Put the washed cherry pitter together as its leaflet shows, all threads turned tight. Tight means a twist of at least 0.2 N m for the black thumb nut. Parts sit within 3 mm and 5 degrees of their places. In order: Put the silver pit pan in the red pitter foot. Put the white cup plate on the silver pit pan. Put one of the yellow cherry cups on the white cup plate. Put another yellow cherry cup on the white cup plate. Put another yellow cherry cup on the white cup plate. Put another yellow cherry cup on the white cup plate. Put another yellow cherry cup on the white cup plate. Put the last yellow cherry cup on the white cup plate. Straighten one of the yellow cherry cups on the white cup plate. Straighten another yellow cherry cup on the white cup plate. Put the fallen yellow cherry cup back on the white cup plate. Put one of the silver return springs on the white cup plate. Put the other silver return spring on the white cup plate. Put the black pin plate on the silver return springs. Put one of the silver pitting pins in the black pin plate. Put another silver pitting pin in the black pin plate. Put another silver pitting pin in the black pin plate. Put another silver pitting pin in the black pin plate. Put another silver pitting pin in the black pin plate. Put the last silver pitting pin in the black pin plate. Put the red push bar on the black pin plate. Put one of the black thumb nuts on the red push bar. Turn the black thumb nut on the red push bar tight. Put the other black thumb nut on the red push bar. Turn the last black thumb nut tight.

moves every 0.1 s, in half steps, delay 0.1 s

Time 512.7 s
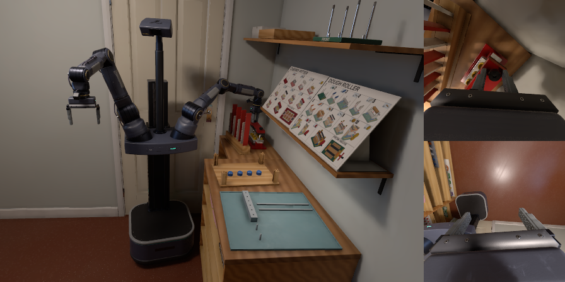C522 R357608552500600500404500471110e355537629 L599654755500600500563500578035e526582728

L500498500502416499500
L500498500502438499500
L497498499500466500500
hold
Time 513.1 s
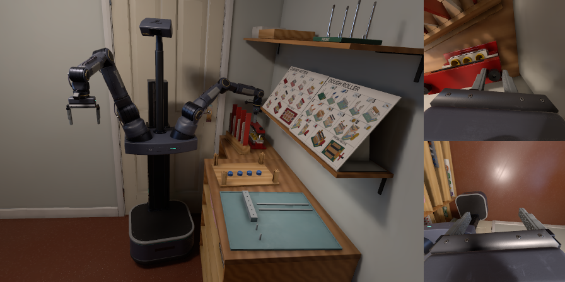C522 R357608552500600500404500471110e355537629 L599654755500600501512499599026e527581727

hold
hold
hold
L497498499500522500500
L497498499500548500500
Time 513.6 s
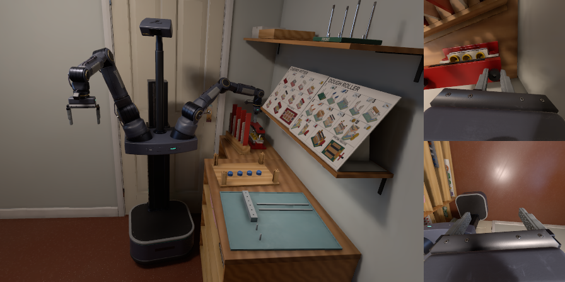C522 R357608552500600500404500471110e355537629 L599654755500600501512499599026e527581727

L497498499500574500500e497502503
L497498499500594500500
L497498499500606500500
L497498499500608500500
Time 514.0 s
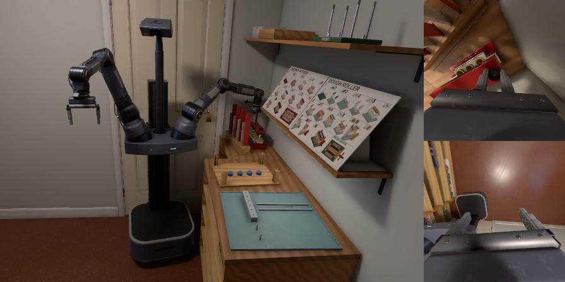C522 R357608552500600500404500471110e355537629 L599654755500600501565499576026e526582728

L497498499500606500500
L497498499501610502500
L496500499501610502500
L496500499501608502500
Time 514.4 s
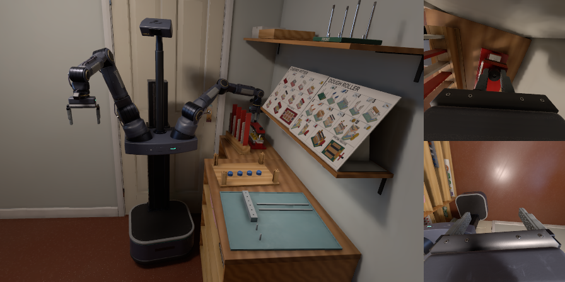C522 R357608552500600500404500471110e355537629 L599654755500600501598500519026e525583730

L496500499499606503500
L496500499499608503500
L496500499501608502500
L496500499501608502500
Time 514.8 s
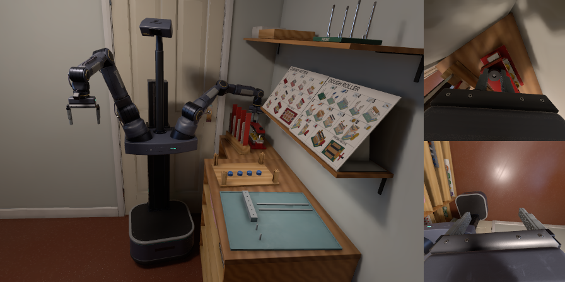C522 R357608552500600500404500471110e355537629 L599654755500600500577500437026e524586732

L496500499501610502500
L496500499501608502500
L496500499501606502500
L496500499501602502510
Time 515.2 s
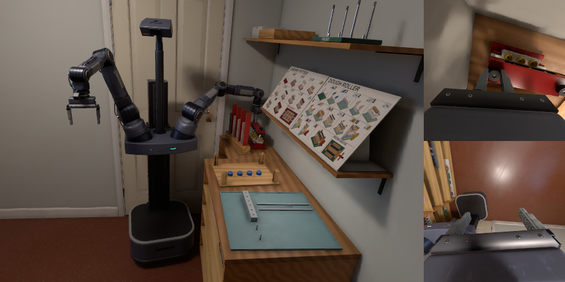C522 R357608552500600500404500471110e355537629 L599654755500600501509501400026e523588734

L496500499501586502500
L496500499501558502500
L497498499500512500500
L500498500500466500500
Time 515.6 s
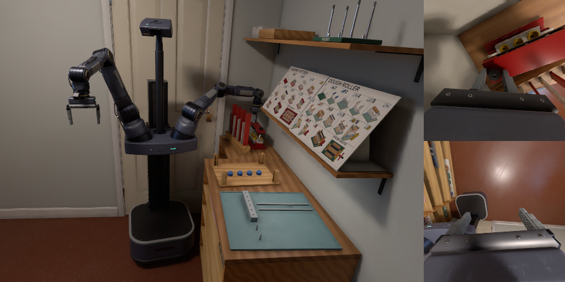C522 R357608552500600500404500471110e355537629 L598654755500600501457500410036e523590734

L500498500500428500500
L499498498500404500500
L499498498500394500500
L498498501499394498500
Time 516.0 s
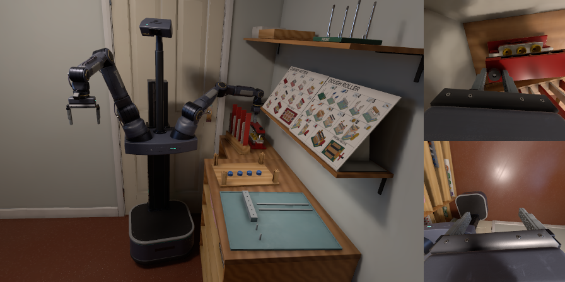C522 R357608552500600500404500471110e355537629 L599654755500600500502500400036e524589734

L498498501501394497500
L497498499500390500500e505484490
L499498498500392500500
L500498500500394500500
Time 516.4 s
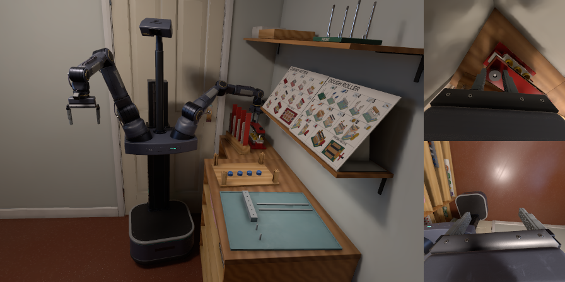C522 R357608552500600500404500471110e355537629 L598654755500600500571500430036e524586732

L497498499500394500500
L499498498499392498500
L499498498499392498500
L498498501500392500500
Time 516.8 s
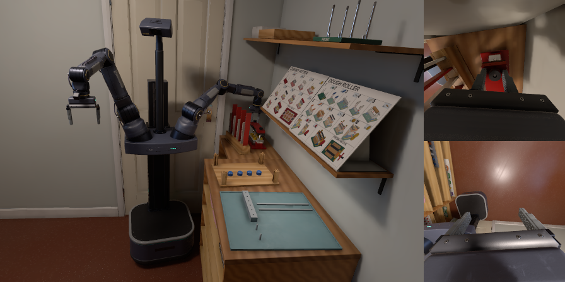C522 R357608552500600500404500471110e355537629 L599654755500600500600500510036e525583730

L498498501500392500500
L498498501502392499500
L497498499502394499500
L499498498500396500478
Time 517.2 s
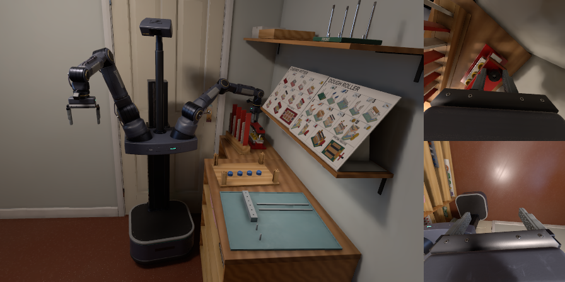C522 R357608552500600500404500471110e355537629 L599654755500600500571500571036e526582728

L499498498499416498500
L500498500499436498500
L498498501500464500500
hold
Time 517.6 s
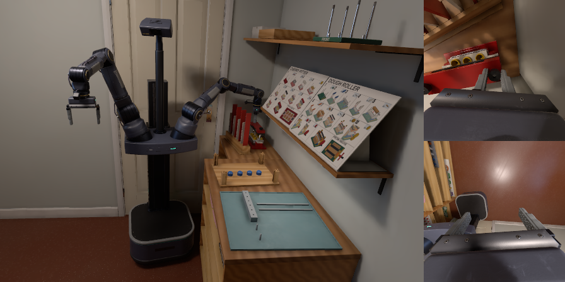C522 R357608552500600500404500471110e355537629 L599654755500600500516500599026e527580727

hold
hold
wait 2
L498498501500522500500
L497498499500548500500
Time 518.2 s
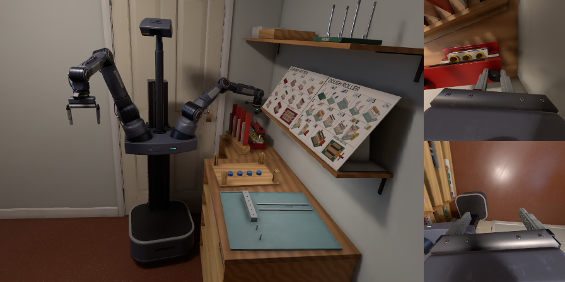C522 R357608552500600500404500471110e355537629 L599654755500600500512500599026e527581727

L497498499500574500500
L497498499500594500500
L497498499500606500500
L497498499500606500500e497504505
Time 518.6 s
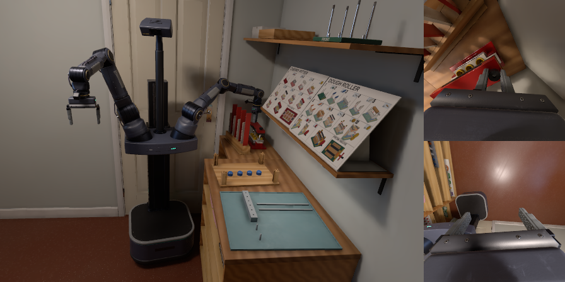C522 R357608552500600500404500471110e355537629 L599654755500600501557500582026e526582728

L497498499500608500500
L497498499501608502500
L497498499501606502500
L497498499500606500500
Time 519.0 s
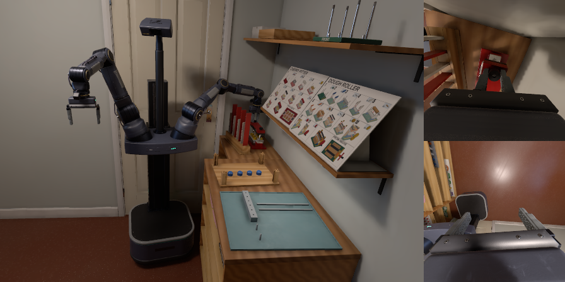C522 R357608552500600500404500471110e355537629 L599654755500600501600500509026e525584730

L497498499500608500500
L496498499501608502500
L496498499501608502500
L496498499501608502500
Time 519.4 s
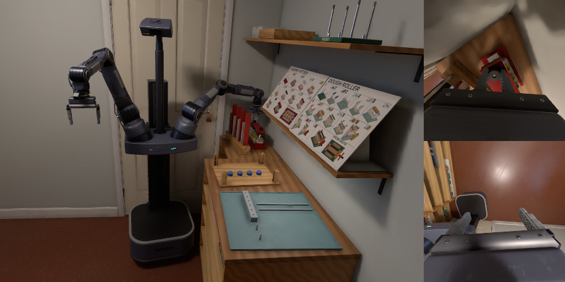C522 R357608552500600500404500471110e355537629 L599654755500600501583500444026e524585732

L496498499501608502500
L496498499501606502500
L496500499501608502500
L496500499501606502510
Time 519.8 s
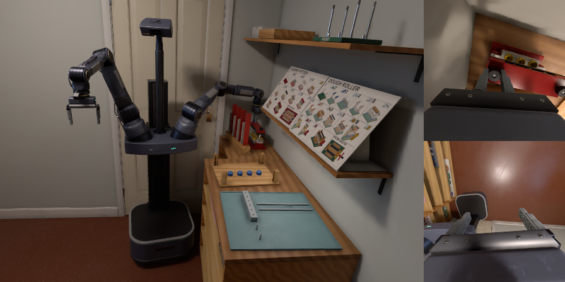C522 R357608552500600500404500471110e355537629 L599654755501600500510500400026e523588734

L496500499501586502509
L496498499501560502500
L496498499500512500500
L500498500500466500500
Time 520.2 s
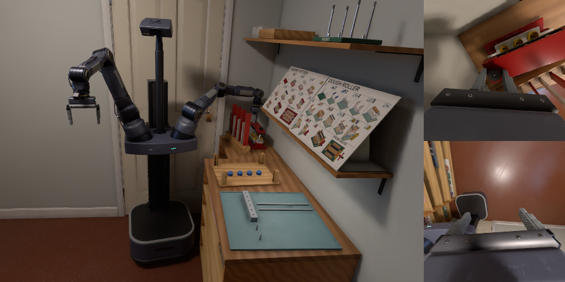C522 R357608552500600500404500471110e355537629 L598654755500600500459500409036e523590734

L500498500500428500500
L499498498500404500500
L497498499502396499500
L498500501500394500500
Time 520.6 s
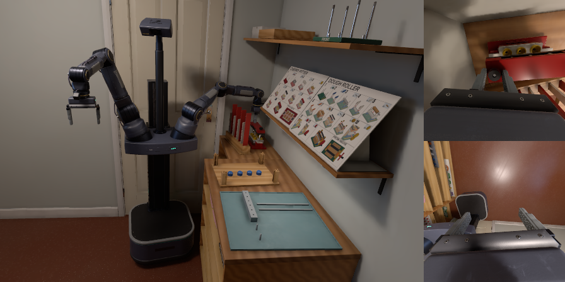C522 R357608552500600500404500471110e355537629 L599654755500600500502500400035e524588734

L500498500500392500500
L500498500500392500500
L499498498499394498500
L497498499499394498500
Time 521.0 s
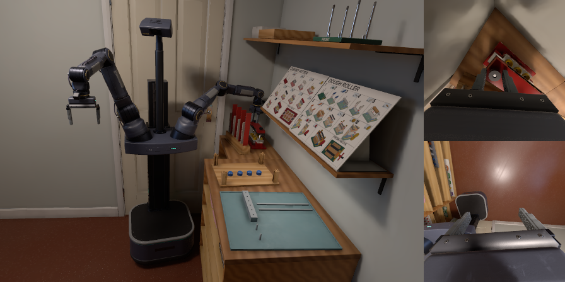C522 R357608552500600500404500471110e355537629 L599654755499600500577501437035e525586732

L497498499500392500500
L497498499500390500500
L500498500500394500500
L498498501500394500500
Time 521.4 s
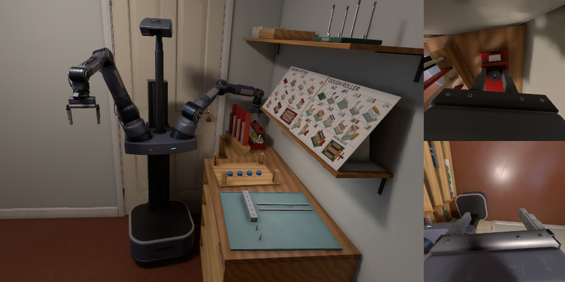C522 R357608552500600500404500471110e355537629 L599654755500600500600500501035e525584731

L497498499500394500500
L497498499502392499500e506482485
L499498498502394499500
L500498500501394497479
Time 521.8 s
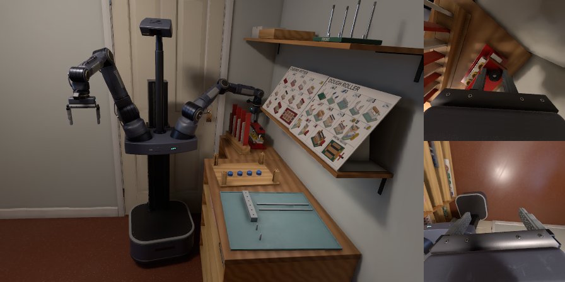C522 R357608552500600500404500471110e355537629 L598654755499600500571500570035e526582728

L500498500499412498500
L498498501500436500500
L497498499500466500500
hold
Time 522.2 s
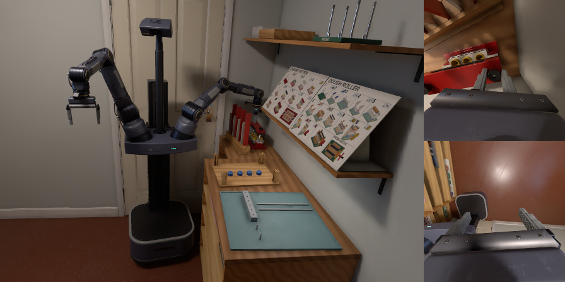C522 R357608552500600500404500471110e355537629 L599654755500600500516500599027e527580727

hold
L498498501500500500500
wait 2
L498498501500522500500
L497498499500548500500
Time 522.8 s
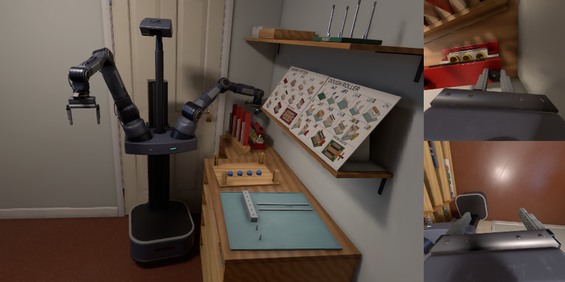C522 R357608552500600500404500471110e355537629 L599654755500600500512500599026e527580727

L497498499500574500500
L497498499500596500500
L497498499500606500500
L497498499500608500500
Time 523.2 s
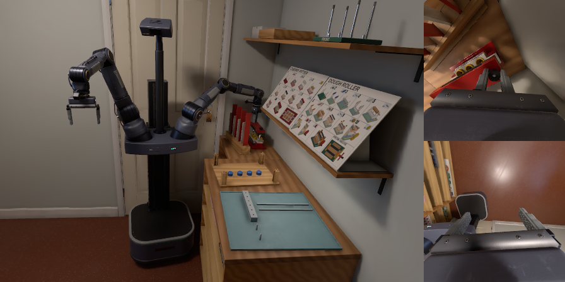C522 R357608552500600500404500471110e355537629 L599654755500600500564500576026e526582729

L497498499500608500500
L497498499501606502500
L497500499501608502500
L497500499500606500500
